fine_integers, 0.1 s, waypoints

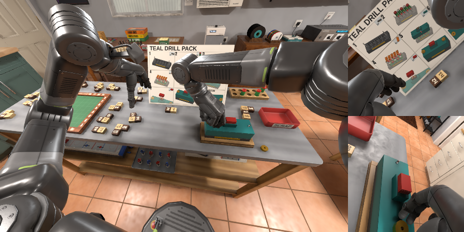R 461 -1 57, 0 0 -100, -25 -97 0, 31, tips 15 24 124, 24 70 125, 7 70 125, -10 40 66, -22 39 59. L 420 256 167, -1 0 -100, -100 0 1, 96, tips 15 12 123, 21 -106 124, 4 -106 125, -13 -107 122, -28 -104 102. Base. Head 18 40. Camera 136 29 413, 64 24 -73, 31 -95 -4
46050,-97,5683,31139,-4030,26,3143,1541,2381,12388,2381,7030,12526,655,7019,12532,-1009,4017,6606,-2166,3891,5935,42028,25580,16713,22198,-22164,-46,9600,1506,1203,12307,2110,-10570,12422,400,-10624,12529,-1253,-10688,12155,-2815,-10440,10220,0,0,0,3145,6997

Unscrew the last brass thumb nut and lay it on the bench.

46090,-120,5776,31167,-3660,15,1885,1454,2876,12486,2383,6168,12530,654,6143,12536,-1014,4030,6538,-2122,3936,5899,42043,25568,16709,22216,-22209,52,9600,1501,1198,12309,2111,-10565,12424,400,-10619,12530,-1256,-10691,12154,-2816,-10436,10223,-19,33,7,3070,6992
